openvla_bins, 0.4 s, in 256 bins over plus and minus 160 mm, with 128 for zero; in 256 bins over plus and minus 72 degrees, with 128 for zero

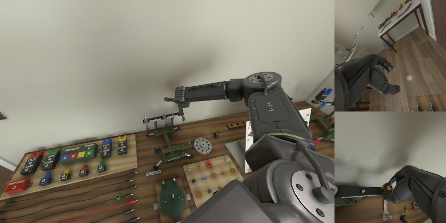R 85 -9 766, -1 73 68, 32 -64 70, 12, tips 11 22 104, 13 56 105, 6 37 54, -9 33 49, -18 33 44. L -801 362 243, 0 74 68, 82 -39 42, 44, tips 12 -11 105, 20 -67 105, 6 -68 105, -8 -34 55, -18 -33 50. Base. Head -30 43. Camera 1541, 0 -73 -68

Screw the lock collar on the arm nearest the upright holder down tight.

127 128 128 128 136 136 0 128 129 128 128 128 128 128 128 128 128 128 128 128 129 127 128 128 128 128 128 128 140 128 128 128 128 128 128 128 128 128 128 128 128 128 128 128 128 128 128 128 128
